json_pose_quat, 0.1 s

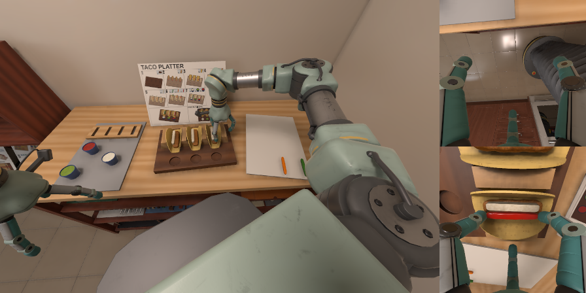R 531 -284 63, -2 -5 -100, 65 -76 3, 89, tips 0 -57 146, 48 29 146, -38 22 146. L 381 260 168, 0 0 -100, 0 -100 0, 142, tips 0 82 147, 71 -41 147, -71 -41 147. Base. Head -29 50. Camera 93 -37 554, 56 -31 -77, -48 -88 0
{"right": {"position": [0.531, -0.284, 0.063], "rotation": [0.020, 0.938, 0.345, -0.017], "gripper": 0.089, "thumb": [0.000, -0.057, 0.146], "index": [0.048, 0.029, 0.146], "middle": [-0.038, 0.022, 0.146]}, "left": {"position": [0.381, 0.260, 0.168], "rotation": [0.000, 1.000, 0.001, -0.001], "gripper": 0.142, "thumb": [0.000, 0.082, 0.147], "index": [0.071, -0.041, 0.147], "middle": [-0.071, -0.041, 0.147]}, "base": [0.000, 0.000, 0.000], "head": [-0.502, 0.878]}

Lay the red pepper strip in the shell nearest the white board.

{"right": {"position": [0.532, -0.284, 0.059], "gripper": 0.086, "thumb": [0.000, -0.056, 0.146], "index": [0.047, 0.027, 0.146], "middle": [-0.038, 0.022, 0.147]}}
